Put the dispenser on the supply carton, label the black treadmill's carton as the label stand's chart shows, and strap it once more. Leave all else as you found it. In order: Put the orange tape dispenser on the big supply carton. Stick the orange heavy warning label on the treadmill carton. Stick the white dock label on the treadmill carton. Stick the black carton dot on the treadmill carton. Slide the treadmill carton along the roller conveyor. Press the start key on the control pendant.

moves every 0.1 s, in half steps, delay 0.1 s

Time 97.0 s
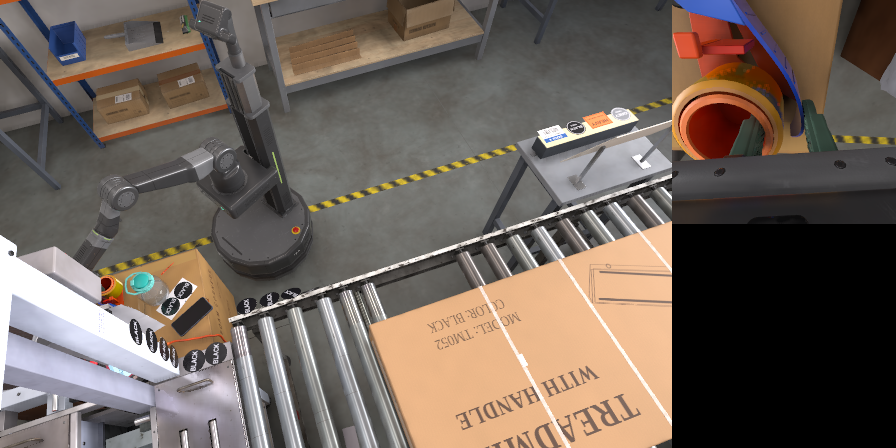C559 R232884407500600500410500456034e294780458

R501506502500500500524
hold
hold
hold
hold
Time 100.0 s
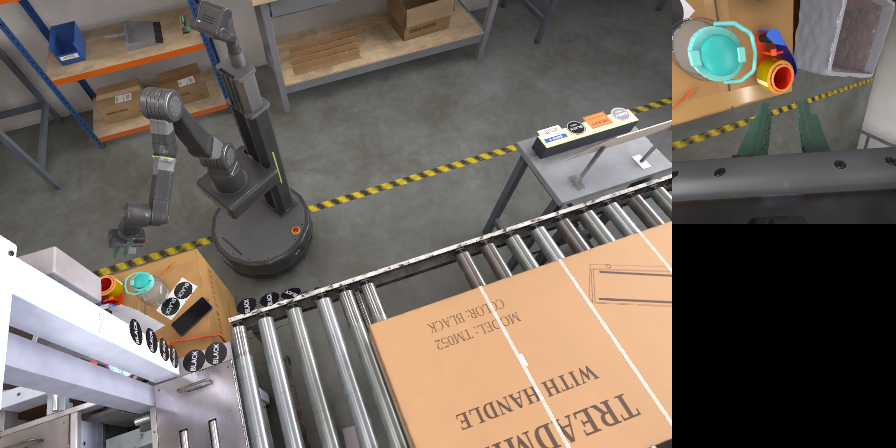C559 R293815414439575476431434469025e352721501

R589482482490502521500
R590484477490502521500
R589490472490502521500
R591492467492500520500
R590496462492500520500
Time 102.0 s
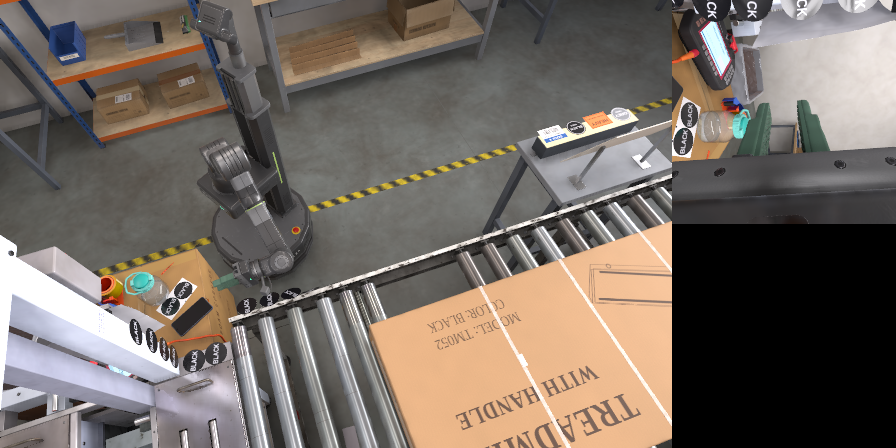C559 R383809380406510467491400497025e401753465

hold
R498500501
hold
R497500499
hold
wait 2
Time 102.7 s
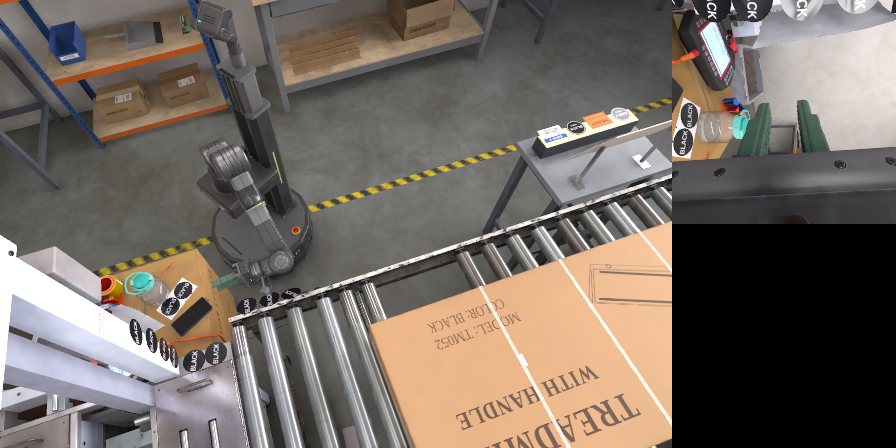C559 R383809380406510466491400497025e400753465

B499502502
B497506508
B493514518
B489522528
B486529538
B482535547
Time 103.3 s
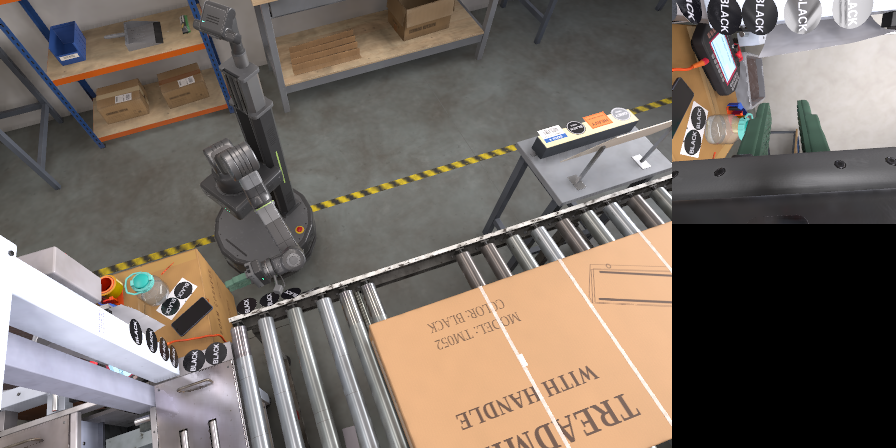C559 R401809379409510460491401496025e417753466

B478541555
B475546562
B473550567
B471553572
B469556576
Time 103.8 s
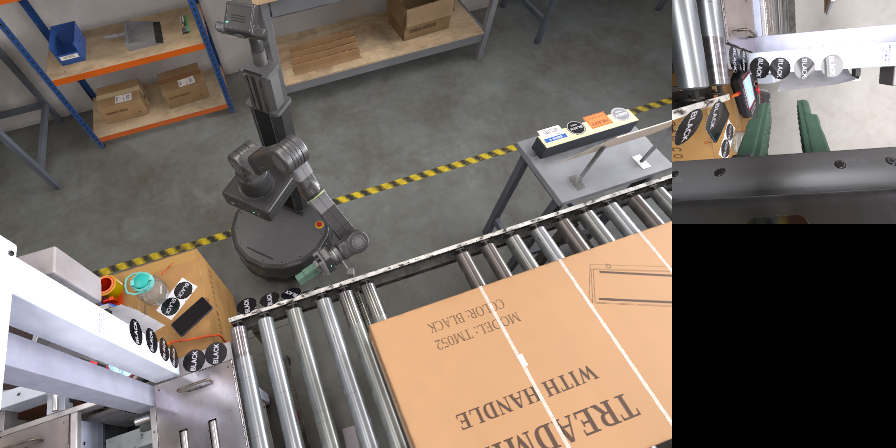C559 R466809386420510441492401494025e463753475

B468558578
B467558579
B467557578
B468556576
B470554573
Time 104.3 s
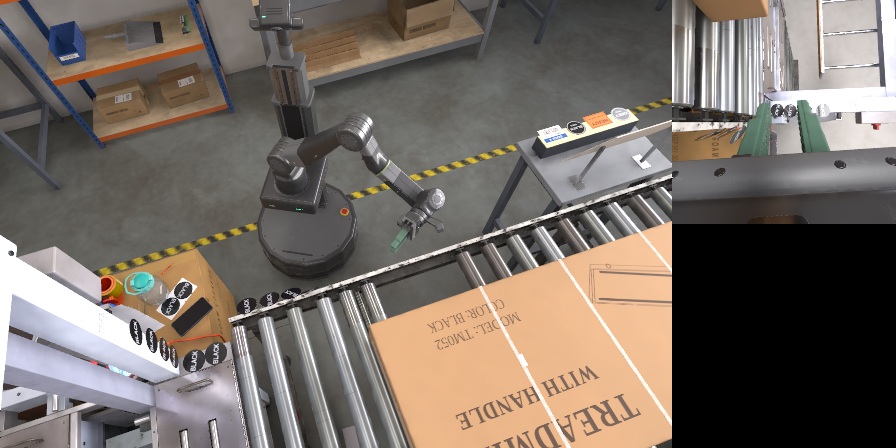C559 R544809418441510420494400492025e516753502

B473551569
B475546563
B478541556
B481536548
B485530540
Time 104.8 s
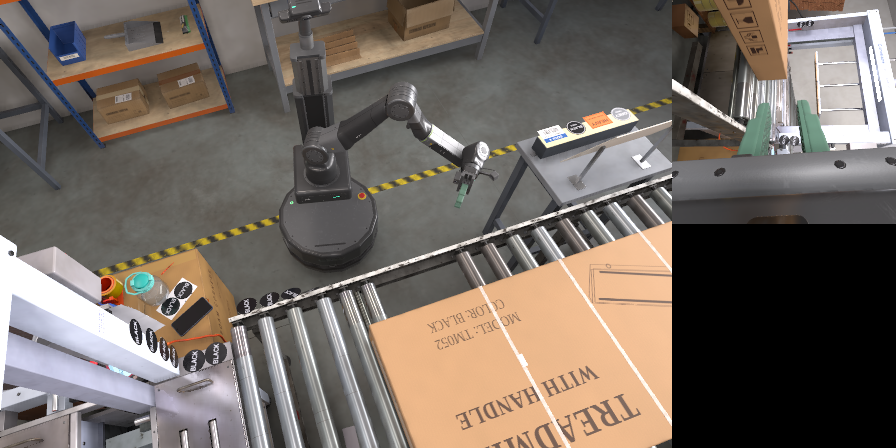C559 R599809460462510408496400491025e549753532

B488523530
B492515520
B497508510
B500505505
B503508508
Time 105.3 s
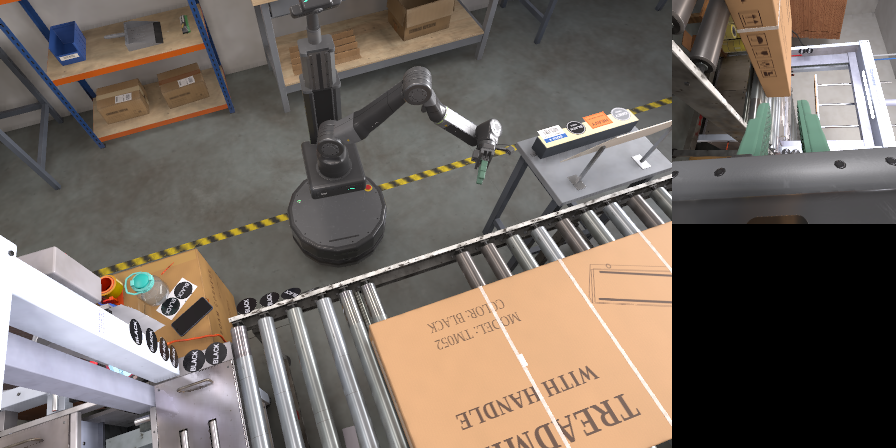C559 R615809477470510405497400491025e558753543

R500500500 B506517515
B509527522
B511535529
B512542536
B514548541
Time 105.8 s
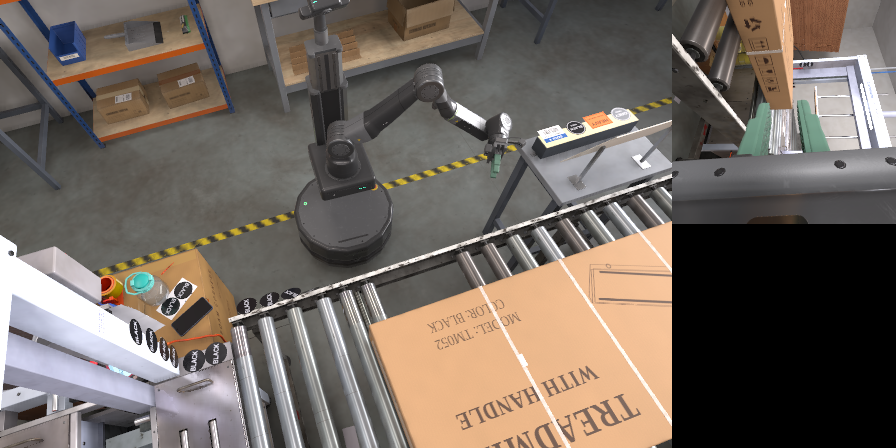C559 R636809487478510403498400490025e576753549

B516554546
B517559550
B517562553
B518564555
B518566556
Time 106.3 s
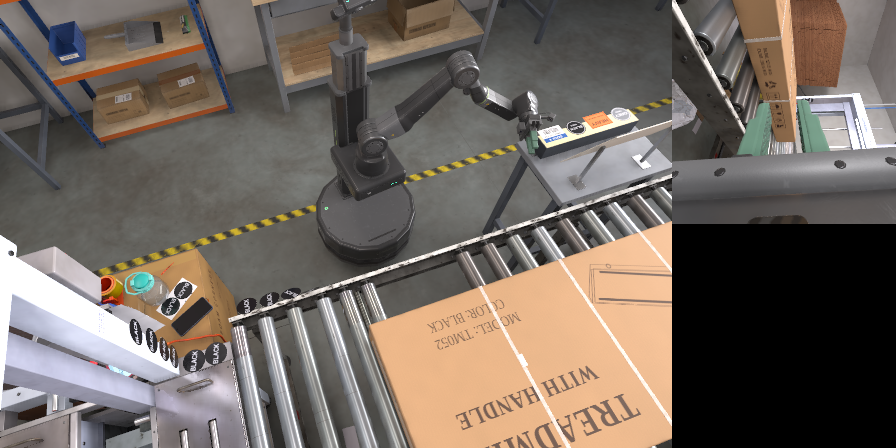C559 R680809518497510401500401490025e611753568

B518566556
B518564555
B518561553
B517558549
B515553545
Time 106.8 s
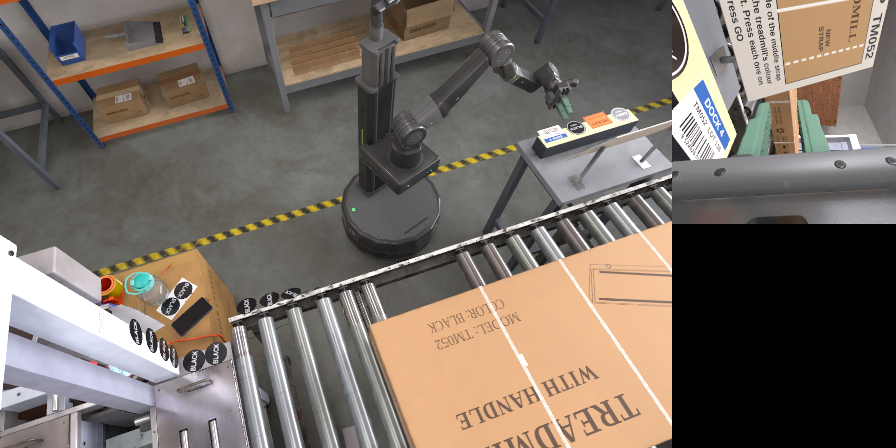C559 R722809561518510402502401490025e643753596

B513547540
B512540535
B510533528
B508524521
B505516514
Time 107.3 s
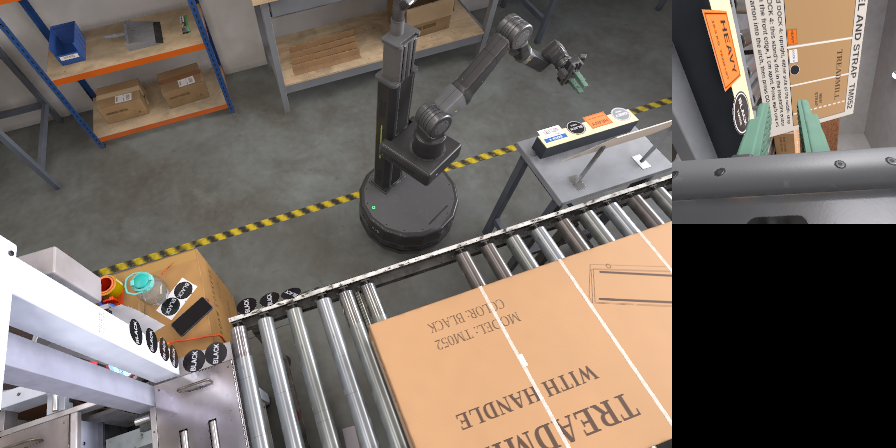C559 R743809594530510405503401490025e659753615

hold
hold
hold
hold
hold
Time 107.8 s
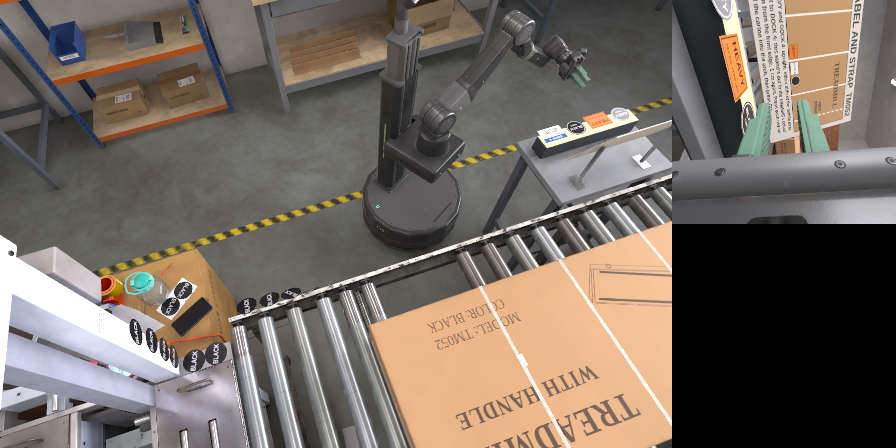C559 R745809597532510406503401490025e661753617

hold
hold
R505514489497500499500
R513534477496500498500
R523556463493502497500
R528568452493502497500
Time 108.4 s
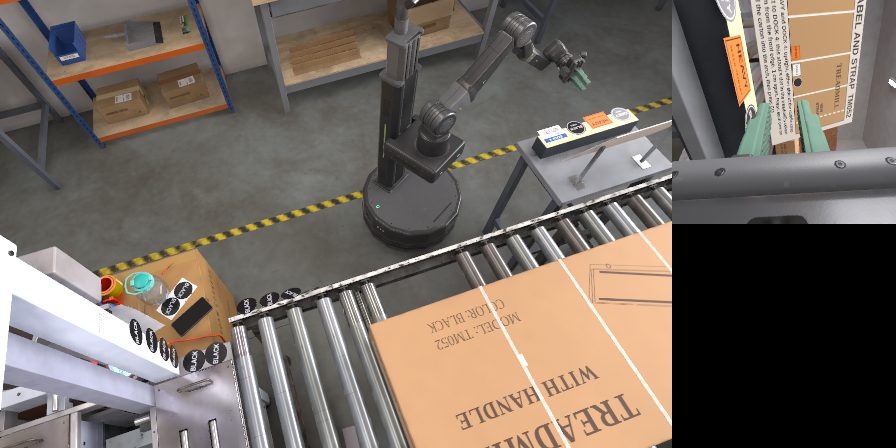C559 R748814594532508406502400493025e666758616

R531572450492500498500
R527566450492500498500
R524548450493500497500
R520526450
R517510450
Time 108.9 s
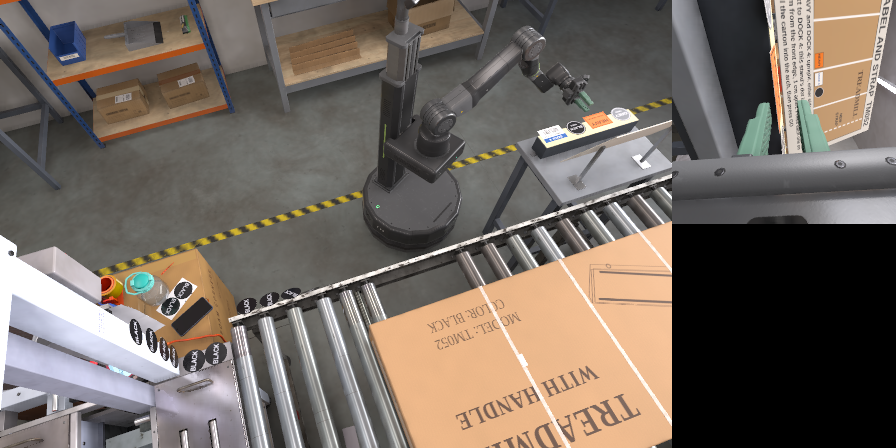C559 R756831581531500405500400500025e677769610

R513502452
R507498471500500500500
R500498490
hold
R498498501500500500475
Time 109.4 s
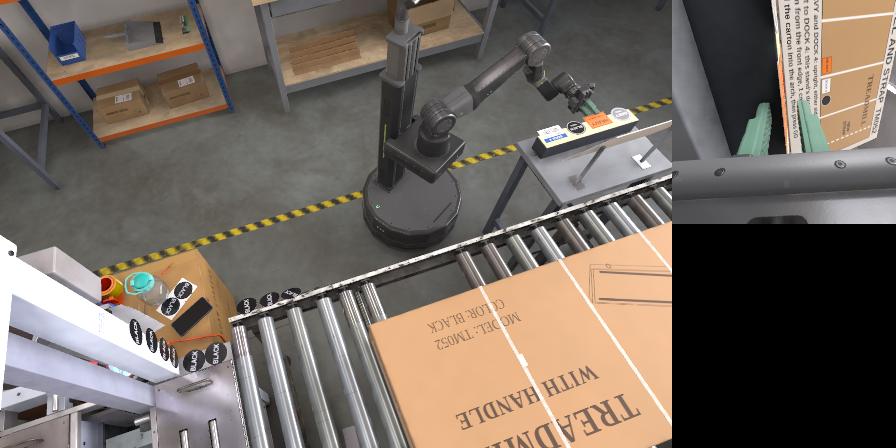C559 R759832573531500405500400500025e679769606

hold
hold
R497498499
hold
hold
hold
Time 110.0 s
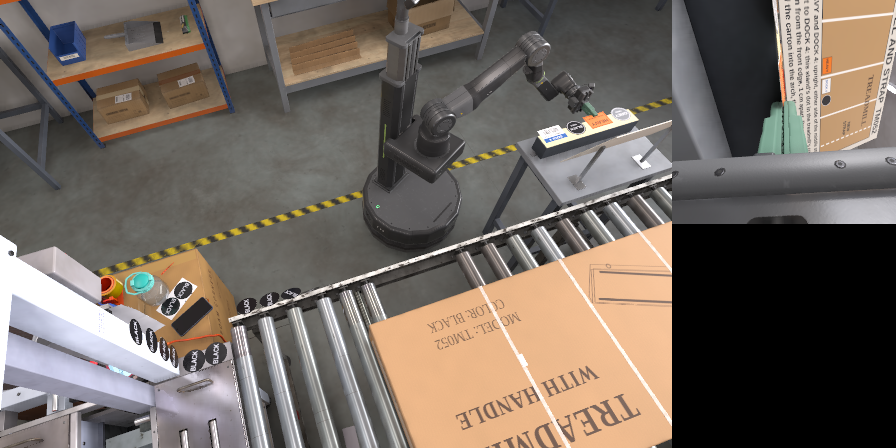C559 R759832573531500405500400500000e679769607

hold
hold
R497496499
hold
R496494501
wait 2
R496494501515500504500
R496492501530500509500
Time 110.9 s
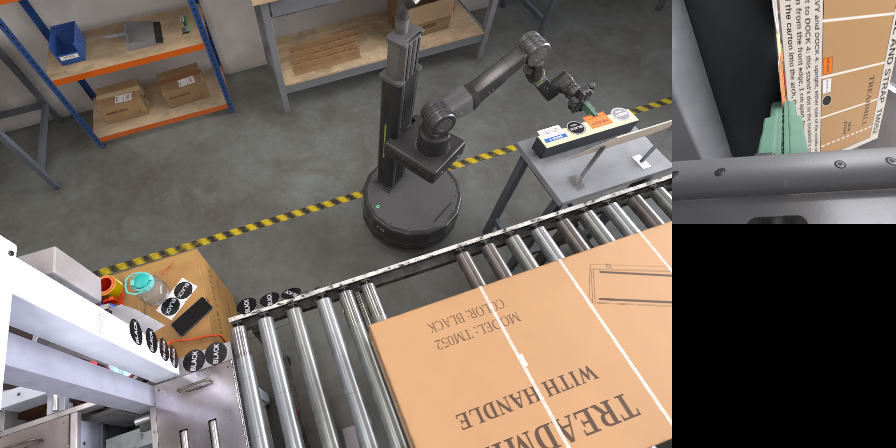C559 R759832573531506405502400494000e677767606

R496492501534500511500
R496492501534500511500
R497492499534500511500
R497492499534500511500
R497492499536500510500
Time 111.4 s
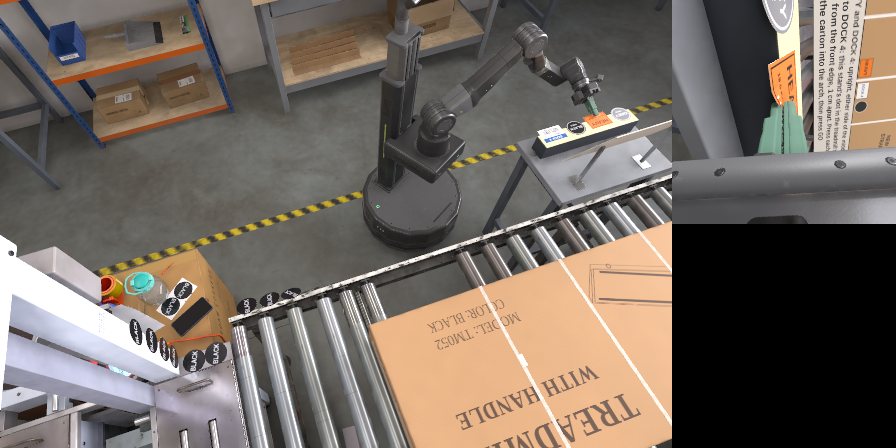C559 R759831573528541413513409461000e670756603

R497490499536500510500
R496488498534500511500
R496484498534500511500
R496478501534500511500
R496470501531500510500
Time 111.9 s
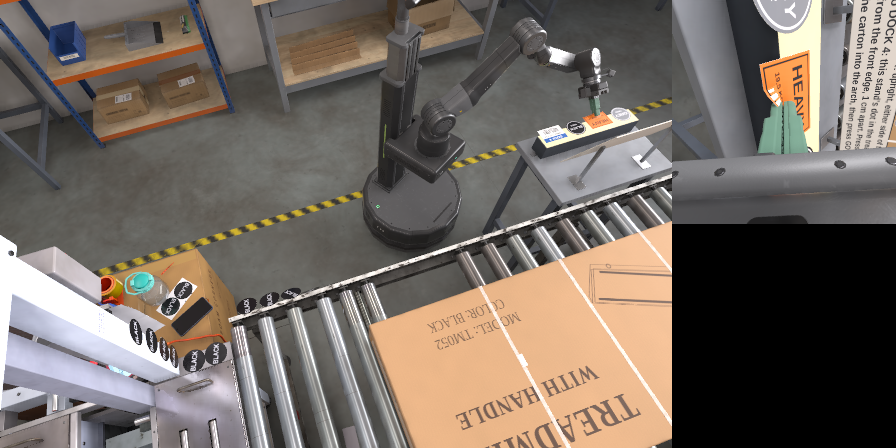C559 R759830572521572435523431431000e665748597

R496460501521500505500
R494448502508500502500
R495434503
R492444506
R491468501496502501500
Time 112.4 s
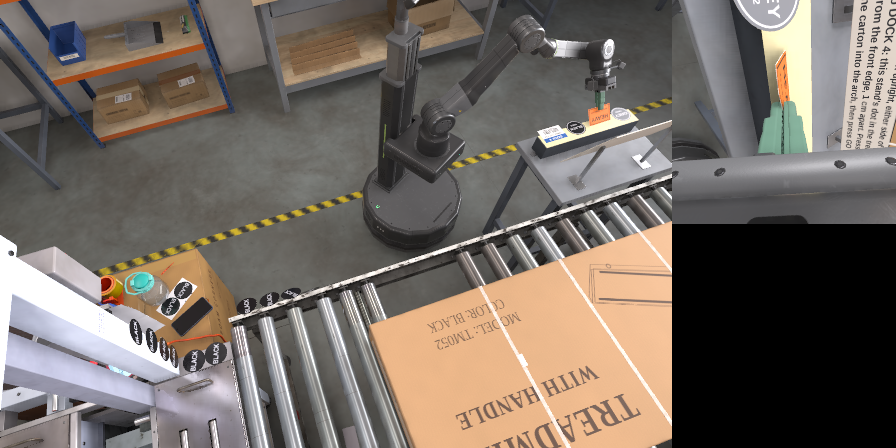C559 R758820573519580443525440424000e661744595

R483462500
R466450496
R451446488
R436458466
R426478444
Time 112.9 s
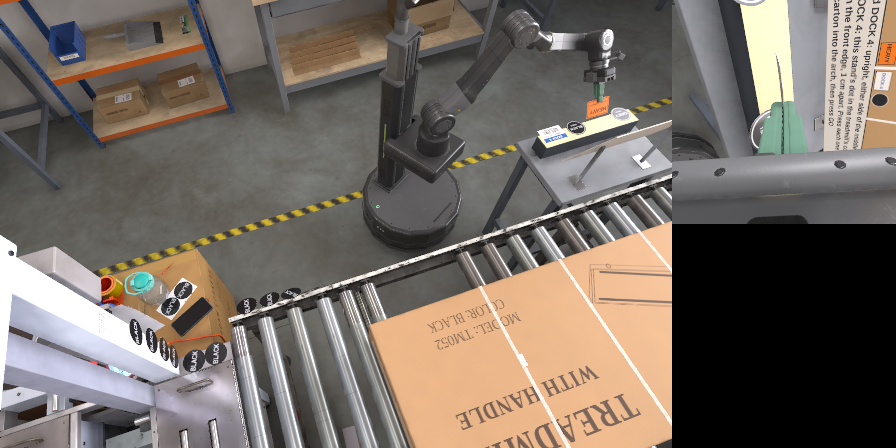C559 R748809570519579442524439424000e650735591

R421488433
R418490430
R417490431
R417490431
R417490431
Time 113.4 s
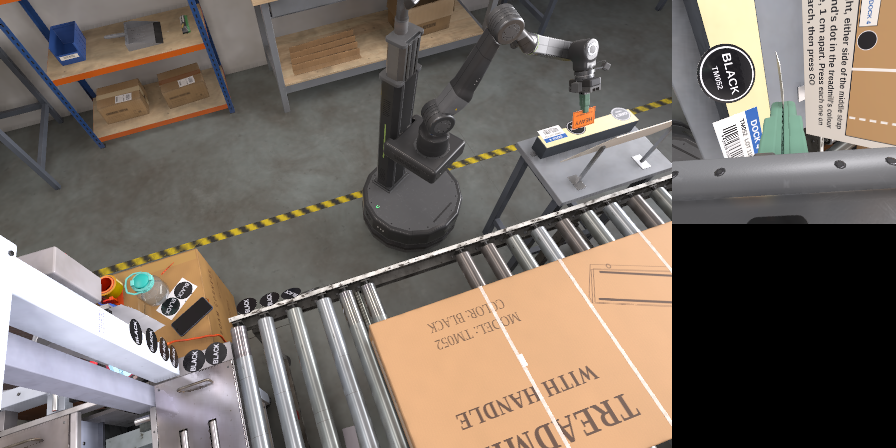C559 R726806551519579442524439424000e631724582

R418492430
R418492430
R417492431
R417490431
R420490429
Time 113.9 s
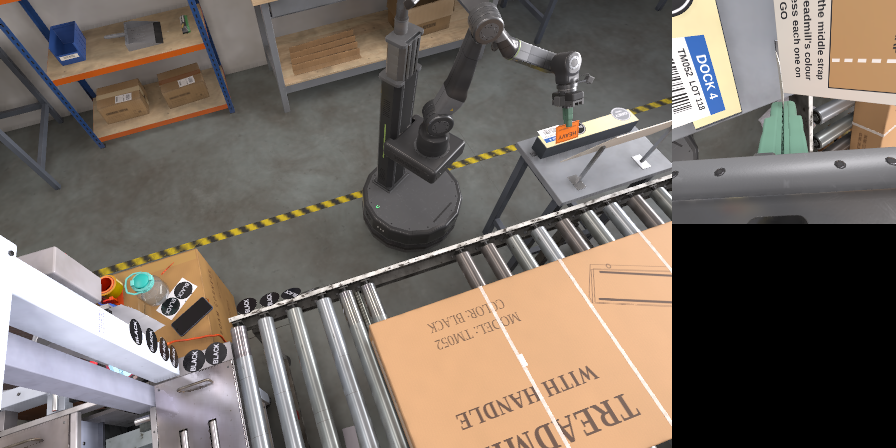C559 R703804531519579442524439424000e611718575

R423492426
R429492425
R437492422
R443492420
R450494416
